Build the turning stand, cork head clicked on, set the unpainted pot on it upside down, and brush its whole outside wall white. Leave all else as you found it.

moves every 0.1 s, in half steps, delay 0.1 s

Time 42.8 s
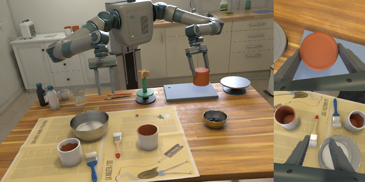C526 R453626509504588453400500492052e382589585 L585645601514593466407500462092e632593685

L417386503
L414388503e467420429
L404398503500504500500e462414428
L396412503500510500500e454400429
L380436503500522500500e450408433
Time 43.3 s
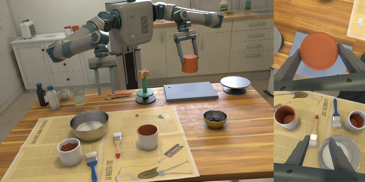C526 R453626509504588453400500492052e382589585 L567622601514593465407500463092e625576669

L370458503500534500500e444436435
L363478504500542500500e438466434
L360488503498544501500
L360494503498544501500
L358496503498544501500
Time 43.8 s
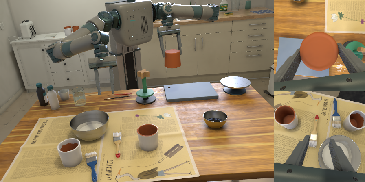C526 R453626509504588453400500492052e382589585 L542616600506593464401501485092e615567658

L358496503500544500500
L358496503500544500500
L359496505500544500500
L367496506498540501500
L407496507498528501500
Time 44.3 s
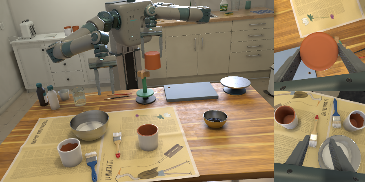C526 R453626509504588453400500492052e382589585 L508616600493593464402501521092e592567642

L453496505
L488496505
hold
hold
hold
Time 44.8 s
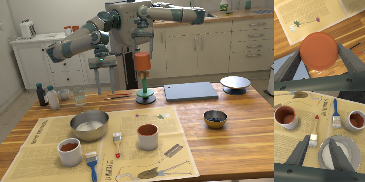C526 R453626509504588453400500492052e382589585 L500616600489593465404500529092e589567640

hold
L501510502
L503526500
L503536500
L501540502
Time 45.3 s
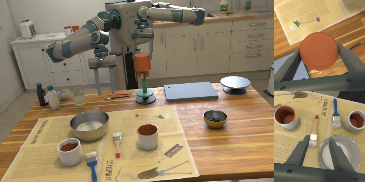C526 R453626509504588453400500492052e382589585 L500618600490593464404500529092e589570640

L500552503
L499568506
L499580506
L501582504
L501570504
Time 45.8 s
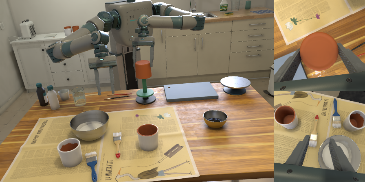C526 R453626509504588453400500492052e382589585 L499630600490593464404500529092e589577641

L501552504
L500526503
L501510504
hold
hold
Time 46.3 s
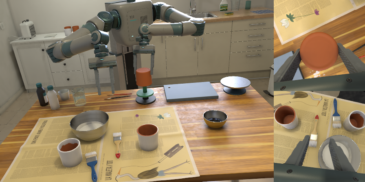C526 R453626509504588453400500492052e382589585 L499641600489593464404500529092e589584642

hold
R508530491514500501500 L501502502501502502536
R514560483531500503500
R521586475542500504500
R522590474545500504500 L503494503500500500500
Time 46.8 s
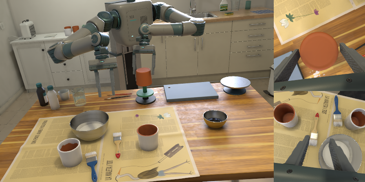C526 R454632507503593463400500492052e390592581 L499641600489593465405500530128e590585643

R521592478545500504500 L506462516
R518590480542500504500 L507430528502500499500
R514590483531500503500 L507424528507504496500
R512590483520500502500 L502442519515508493500
R506592482 L499468506522514489500
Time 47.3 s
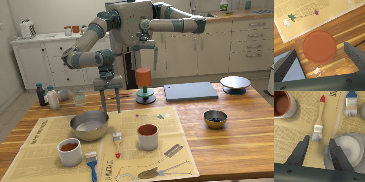C526 R458652502501600493400500491052e409598574 L501632603489594467405500531128e590577642

R503594482 L497486497528516487500
R503596485 L496496493531518487500
R503590487 L497500490533518486460
R502562493 L498500491531520487460
R500530497 L498500491528520487460
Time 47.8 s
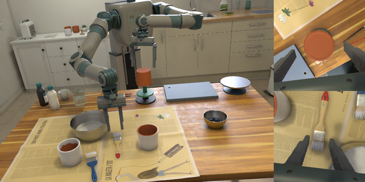C526 R459673498500600496400500491052e416605574 L500630602495599489409501542104e582572637

L497500497521528491463
L499498498511542494500
L501498502503570497500
L503498503500596500500
L501498504498614501500
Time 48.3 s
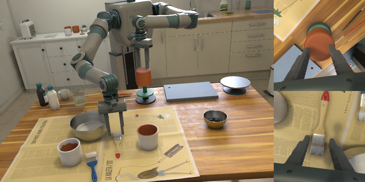C526 R459675497500600495400500491052e416605574 L500630600500600501423499564052e577571636

L500498503498622501500
L500498503500624500500
L501498502500624500500
L500498503500624500500
L500498503500618500500
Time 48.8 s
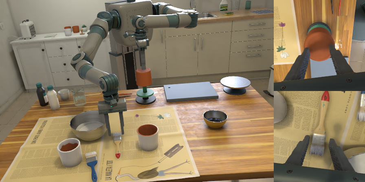C526 R459675497500600495400500491052e416605574 L500630600500600501499499600052e576569635

L501498504500584500500
L501498504500544500500
hold
L501498502
hold
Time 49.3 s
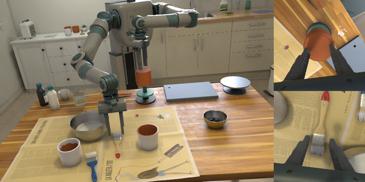C526 R459675497500600495400500491052e416605574 L500630601500600501552499586052e576569635

R500498503
R501512504
R501528504
R502542506
R501544507
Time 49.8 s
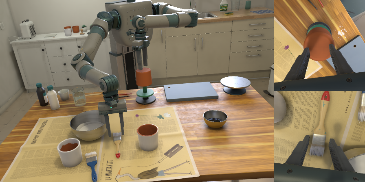C526 R459677497500600495400500491052e416606575 L500630600500600501552499586052e576569635

R501534504
R501522504
R500510503
hold
hold
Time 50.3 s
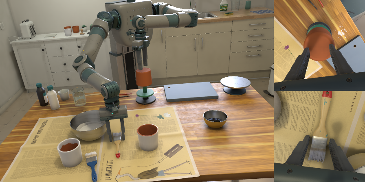C526 R459685498500600495400500491052e418609575 L500630600500600501552499586052e576569635

R501496504500502500460
R501496504500502500460
R503496503500500500460
hold
hold
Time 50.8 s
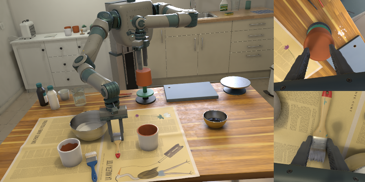C526 R459685498500600495400500492039e418609575 L500630600500600501552499586052e576569635

R500496503
hold
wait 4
Re514514504
hold
Re519526508
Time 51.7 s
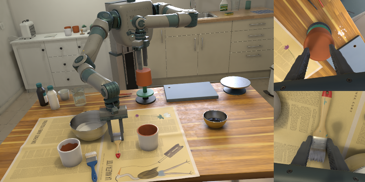C526 R460685498500600495400500492039e418610576 L500630600500600501552499586052e576569635

R500486503
R500470503
R501436502498502494500
R504398502494506484500
R509374511493508472500
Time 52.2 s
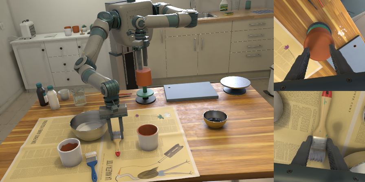C526 R460681498501600495400500492039e418611576 L500630600500600501552499586052e576569635

R512368524492510468500
R515390540492510462500e419494530
R518420553491512458500
R521450566490512456500
R521466576489512455500
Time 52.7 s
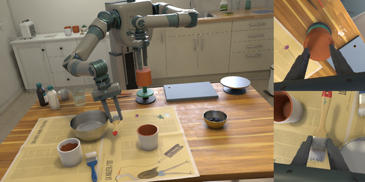C526 R462657502523597488403523498039e400608581 L500630600500600501552499586052e576569635

R520476584489512455500
R520480587492512455500
R520482587491512458500
R520482582493510459500e415506583
R519482580491510461500e428514585
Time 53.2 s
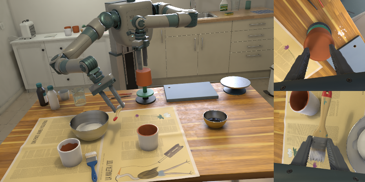C526 R466652521552582476416554504039e373610601 L500630600500600501552499586052e577569636

R519480577491510461500e448544592
R518480578491510461500e463568600
R518480581491510461500e475584611
R516478585490512459500
R516476588488512458500 L500506503
